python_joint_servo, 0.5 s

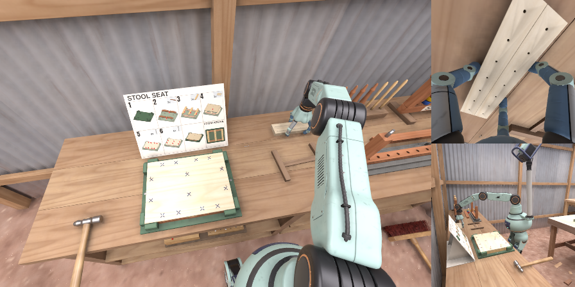R joints 27 75 41 3 60 152, 600 -319 795, 0 0 -100, -100 1 0, 90, tips 0 -52 146, 46 27 147, -47 27 147. Torso joints 309. Base. Head -10 54. Camera 42 198 1552, 58 -10 -81, -17 -99 0
arm.servo_j([0.476, 1.302, 0.720, 0.052, 1.043, 2.650])
arm.gripper.move(0.090)
arm.move_thumb(0.000, -0.052, 0.146)
arm.move_index(0.046, 0.027, 0.147)
arm.move_middle(-0.047, 0.027, 0.147)
torso.move(0.309)
base.move(0.000, 0.000, 0.000)
head.move(-0.170, 0.948)

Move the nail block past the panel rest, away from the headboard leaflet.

arm.gripper.move(0.082)
arm.move_thumb(0.000, -0.047, 0.147)
arm.move_index(0.041, 0.023, 0.147)
arm.move_middle(-0.041, 0.023, 0.147)
